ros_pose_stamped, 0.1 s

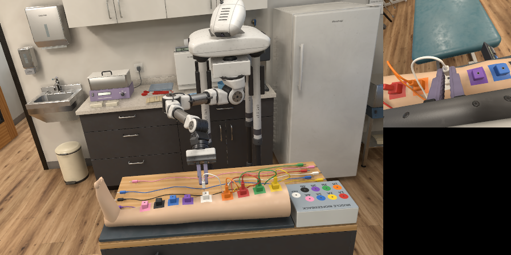R 901 -192 1044, 76 1 -66, 1 -100 -1, 11. Base. Camera 1872 -174 1712, -91 -4 -42, 0 100 -9
pose: {position: {x: 0.9009, y: -0.1923, z: 1.0442}, orientation: {x: -0.910, y: -0.002, z: -0.415, w: 0.005}}
gripper: {position: 0.0107}
base: {forward: 0.0000, left: 0.0000, turn_left: 0.000}

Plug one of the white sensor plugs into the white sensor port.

pose: {position: {x: 0.8981, y: -0.1888, z: 1.0351}, orientation: {x: -0.908, y: -0.002, z: -0.420, w: 0.005}}
gripper: {position: 0.0000}
